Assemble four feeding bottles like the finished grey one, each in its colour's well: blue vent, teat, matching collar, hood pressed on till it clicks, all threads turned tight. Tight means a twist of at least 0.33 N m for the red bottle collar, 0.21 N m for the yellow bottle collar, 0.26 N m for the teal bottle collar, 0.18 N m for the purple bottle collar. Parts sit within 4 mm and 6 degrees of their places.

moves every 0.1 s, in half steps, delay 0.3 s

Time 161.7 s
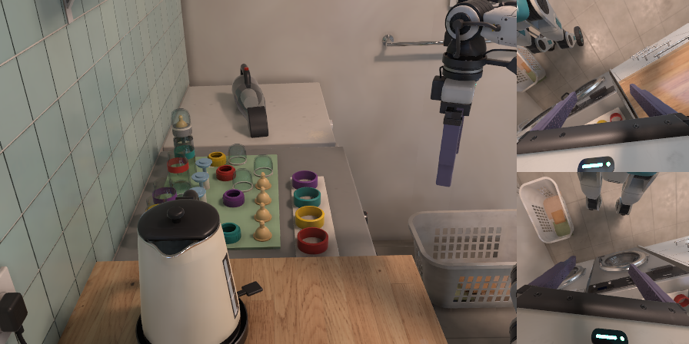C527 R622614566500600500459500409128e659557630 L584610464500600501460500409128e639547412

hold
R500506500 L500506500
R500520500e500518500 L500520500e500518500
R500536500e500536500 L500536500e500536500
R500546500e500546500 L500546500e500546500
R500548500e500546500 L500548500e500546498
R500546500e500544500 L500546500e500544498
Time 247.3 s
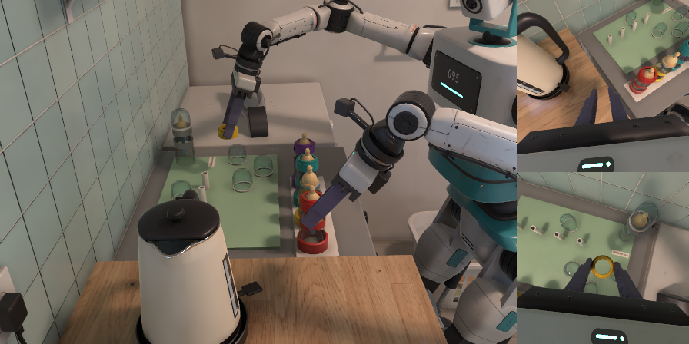C527 R476633564465594496488499599053e551568621 L518623444448582525544500590026e620585398

R564484417500492498500
R564484417500492498500
R564484415498490500500
R564484417498490500500
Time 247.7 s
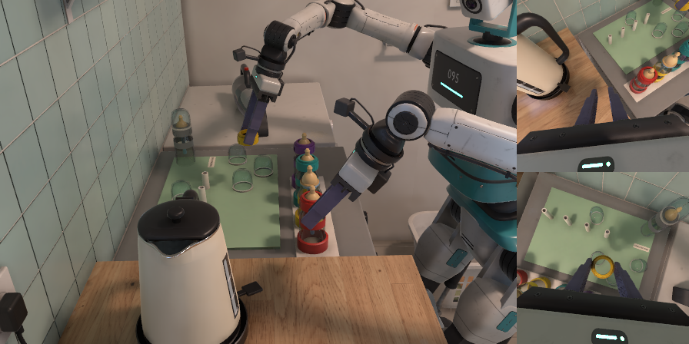C527 R490630546466594495482499598053e551563613 L518623444448582525544500590026e620585398

R564484417500492500500
R562486415500492500500
R562484415500492500500
R564484417500492498500e509478435
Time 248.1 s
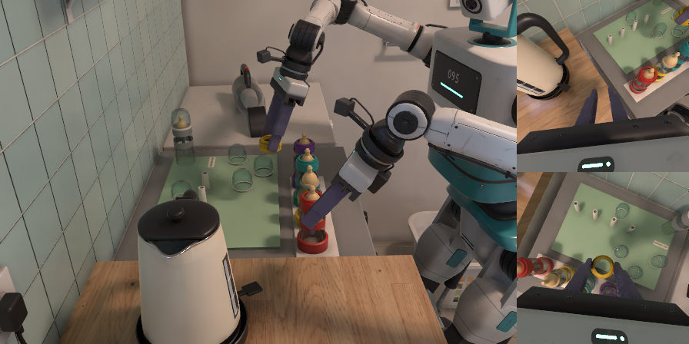C527 R504626527467594492476500597053e550559602 L518623444448582525544500590026e620585398

R556488427498492498500
R541494446498494500500
R524498467
R509500486
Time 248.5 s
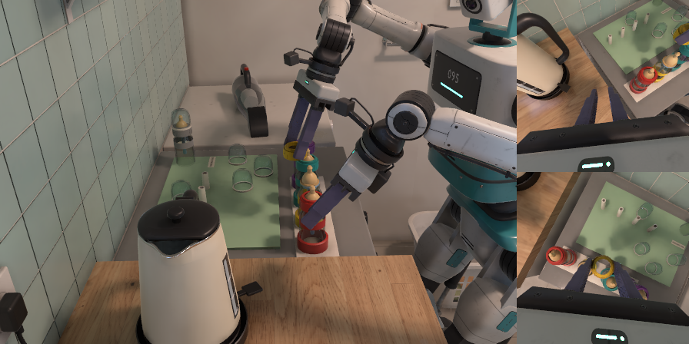C527 R518623509467594490470499595053e551555588 L518623444448582525544500590026e620585398

hold
hold
hold
R498518500
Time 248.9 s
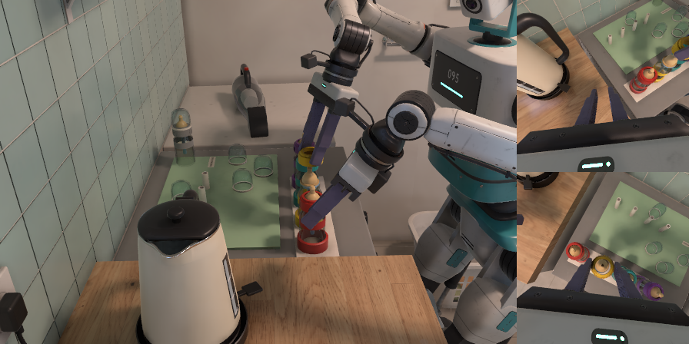C527 R522623503467594489468500595053e552555585 L518623444448582525544500590026e620585398

R496536502
R498548502500498500500
R498548502
R500542500
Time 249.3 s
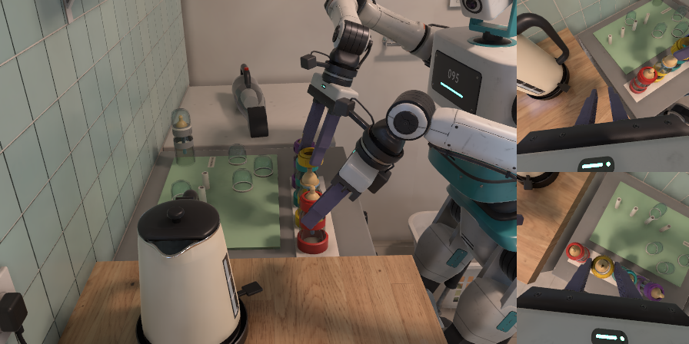C527 R522625503468594489468500595053e551557585 L518623444448582525544500590026e620585398

R500534500
R500524500
R500516500500500500514
hold
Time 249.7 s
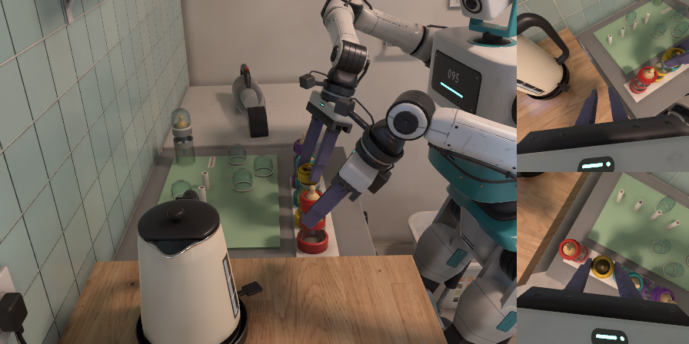C527 R522635503468594489467500594053e549560584 L518623444448582525544500590026e620585398

hold
hold
hold
R500500500
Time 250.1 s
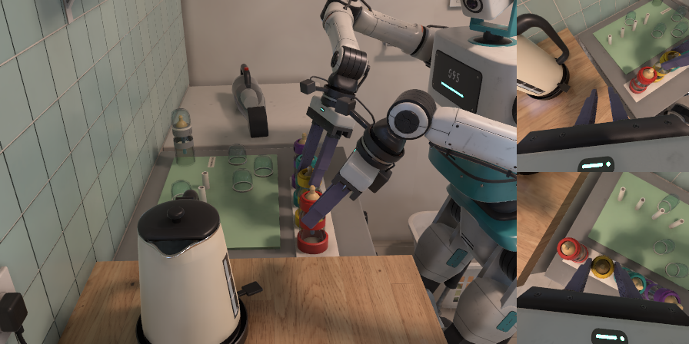C527 R522636503467594488467501594053e549561585 L518623444448582525544500590026e620585398

hold
hold
hold
R500476500
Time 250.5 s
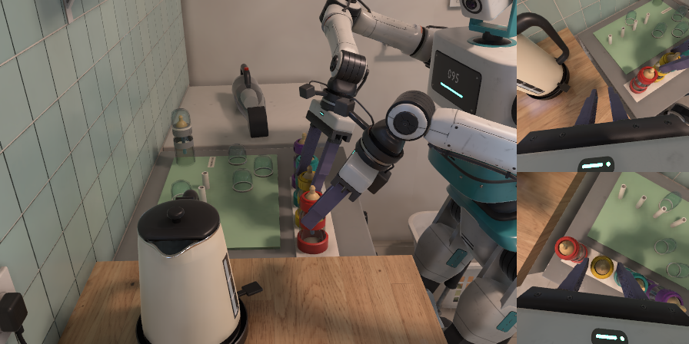C527 R522638503468594489467500595067e549562584 L518623444448582525544500590026e620585398

R502454500500502502500 L500500504500498498500
R504446502498502508500 L503500522498498494500
R510456501495502518500 L504502546493498488500
R516504505490504537500 L504502578489494479500
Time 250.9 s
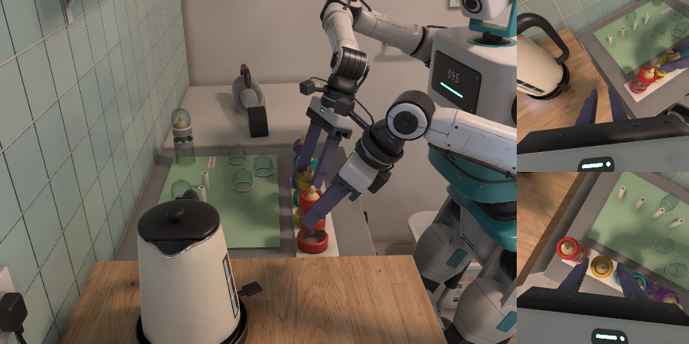C527 R522633503467594489468500595067e550559585 L518623444449582525543500590026e620584398

R524558509485506551500 L505502602489488471500
R530582508483506555500 L506502610488480469500e387448570
R530578506483506553500 L508504612488470467500e388444588
R528568507484506549500 L510502610492448466500e393448604
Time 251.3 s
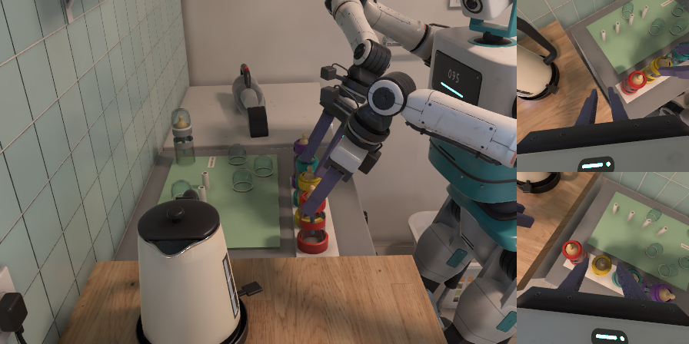C527 R525634504444581484471498596067e553553585 L519623460461590517539499592026e605579405

R520558503486504545500e499574402 L509500608496428468500e404456615
R492542494490502531500e491578442 L509500598501414472500e424466612
R463526488495502516500e489548483 L506502588505406476540
R451514488498502508500e494520498 L506504576507400480540
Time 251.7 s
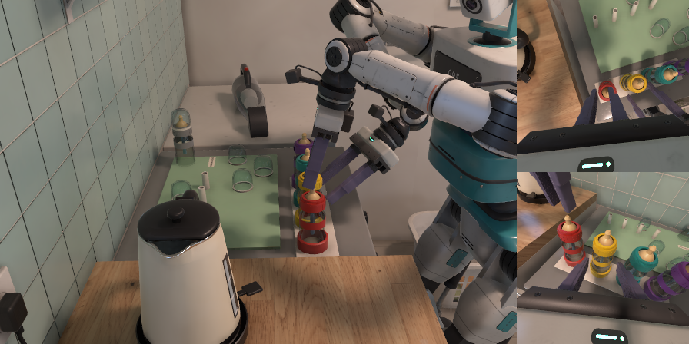C527 R531648506420556479474499597067e553559569 L521624481479598503510499600026e587570420

R457508490 L505512564509400486540
R470504492 L504528540508406494540
R480502495 L501544514504414498522
R490500497 L500546502502424500500
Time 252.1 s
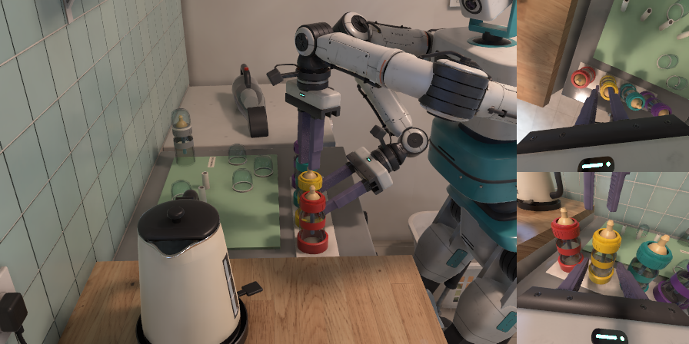C527 R523654503413545479476500597067e552570562 L522625501499600499434500575045e572565445

L500540500500434500500
R500500500 L500532500500446500500
L500526500500458500500
L500518498500470500500
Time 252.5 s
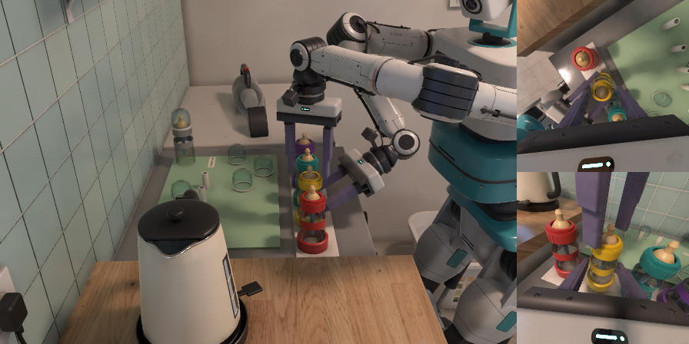C527 R520654502413545479476500597067e551571563 L522634503501600500403501526067e571567446

L500512500500482500500
L500506500500492502500
hold
L500498500500500500500
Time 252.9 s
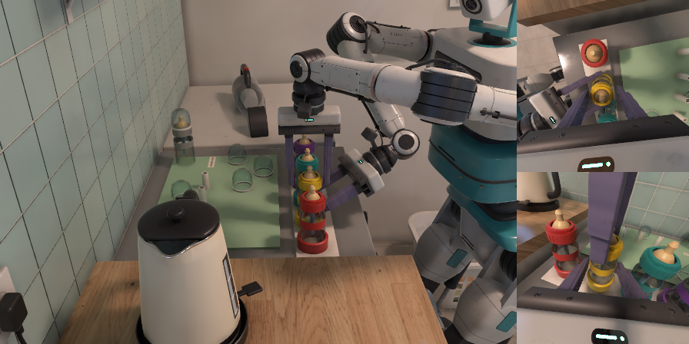C527 R520654502413545479476500597067e551571563 L522638503501600500400501503067e571568445

hold
hold
R500500502 L504500502
R500500502500500500479 L506500502500500500477
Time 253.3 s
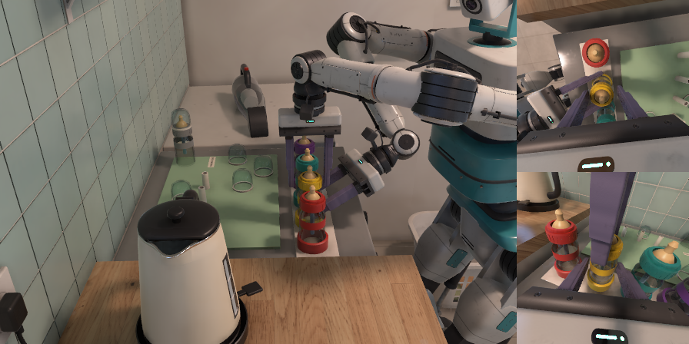C527 R520654502414545479476500597067e551571563 L522639503500600500400500500067e571568445

R500500502 L504500502
hold
hold
hold
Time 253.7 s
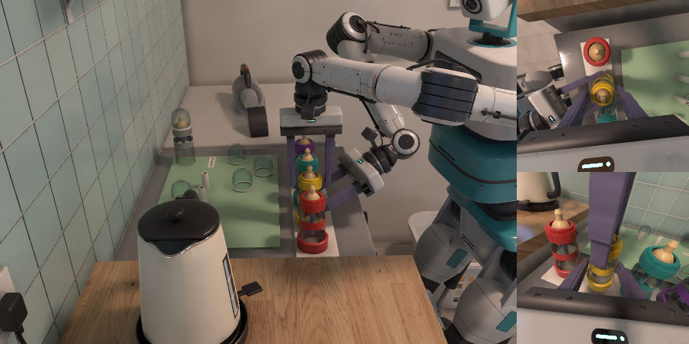C527 R520654503414545478476500597067e551570563 L523639503500600500400500500067e571568445

hold
L500500498500508500500
L500500498500548500500
L500500498500592500490
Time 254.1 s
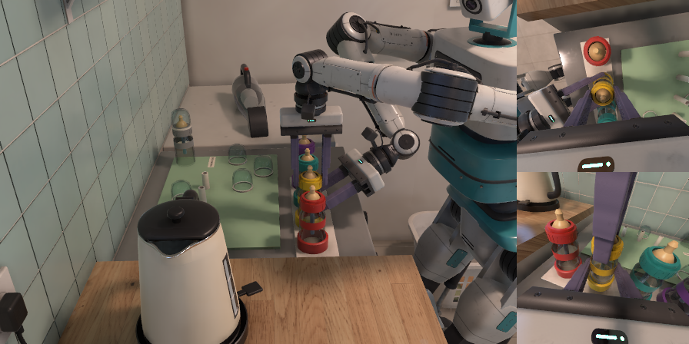C527 R520654503414545478476500597054e551571563 L523639503500600500400500500051e571568445

L500502500500610500500
L500502500500614500500
L500502500500614500500
L500500498500614500500e498508498
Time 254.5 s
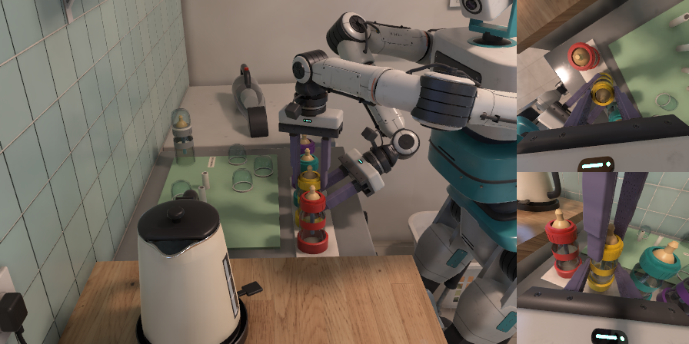C527 R520654503414546478476500597054e551570563 L523639503500600500416500555051e570571444

L500500498500616498500
L500500500500616498500
L500502500500614500500
L500500498500614500500
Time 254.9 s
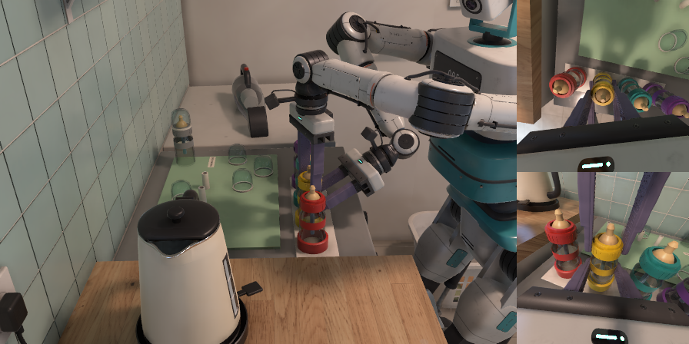C527 R520654503414546478476500597054e551570564 L523639503500600500488500599051e570573444

L500500498500616498500
L500500498498616498500
L502500500498614500500
L502502498498614500500
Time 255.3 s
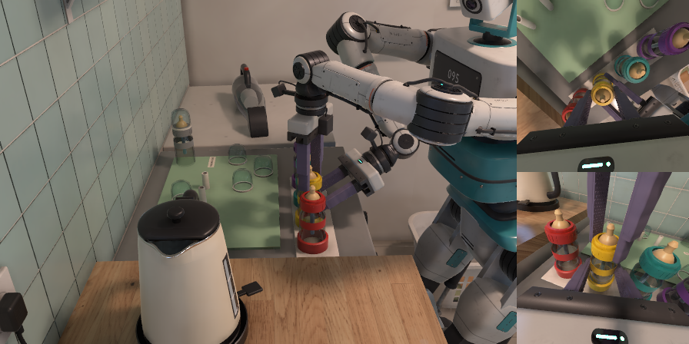C527 R520654503414546478476500597054e551570564 L523639503500600501568500573051e569576443

L500502498498616498500
L500500498498616498500e498502504
L500500498498614500500
L500500498498614500500
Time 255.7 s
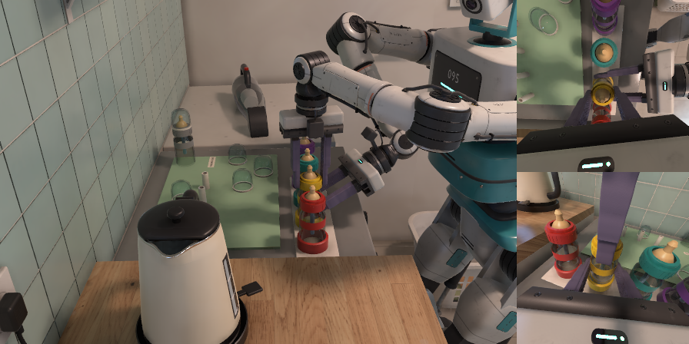C527 R520654503414546478476500597054e551570564 L523639504500600501600500494051e569579443

L500500498498614500500
L500502498498616500500
L500500498498616500500
L500500498498614500500
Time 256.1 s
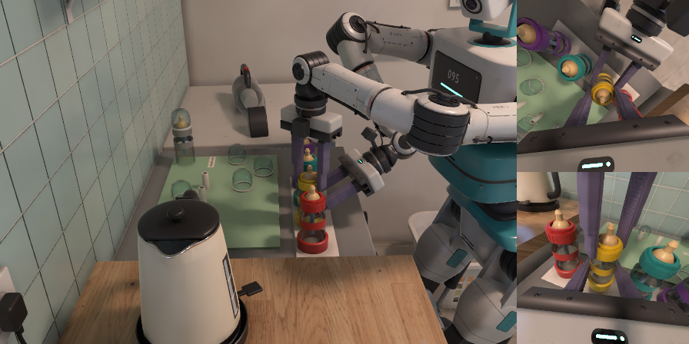C527 R520654503414545478476500597054e551571563 L523639504500600501560501420051e568580443

L500500498498614500500
L500500498498608500512
L500500498498566500500
L500500498498522500500
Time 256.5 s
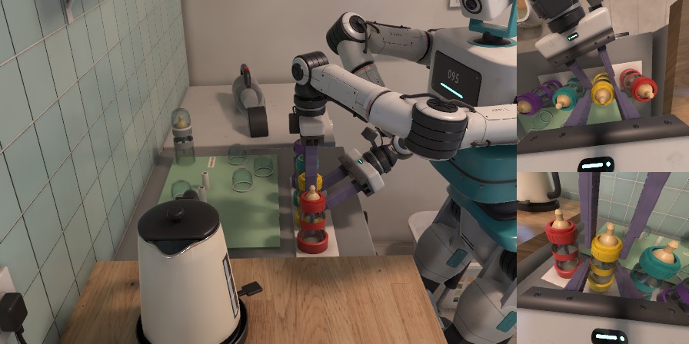C527 R520654503414545478476500597054e551571563 L523640503501600501477501403051e568582443

hold
hold
hold
L500500502500492500500
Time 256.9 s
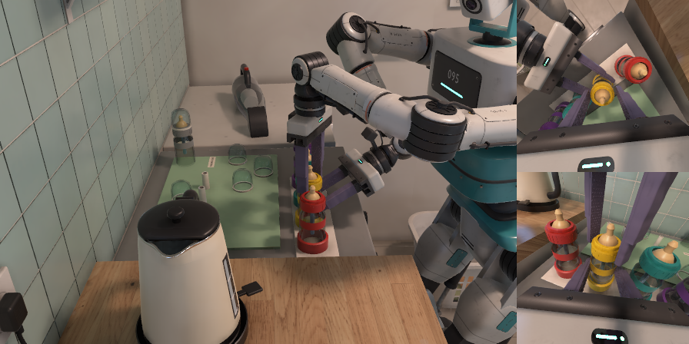C527 R520654503414545478476500597054e551571563 L523640503501600500450501414063e568583444

L500500502500454500500
L500500502500410500500e502488500
L500500500500390500500
L500500500500388500500
